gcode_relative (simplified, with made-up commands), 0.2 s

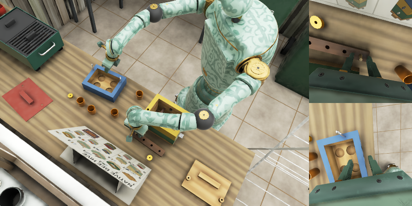R 699 -143 100, 19 -18 -97, -68 -73 0, 46. L 647 250 37, 0 0 -100, 64 -76 0, 38. Base. Camera 754 658 1175, -19 -43 -88, -95 30 7

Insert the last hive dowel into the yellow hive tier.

T2 G91 G1 X0.7 Y0.0 Z0.2 A0.0 B0.0 C0.0 S0.0
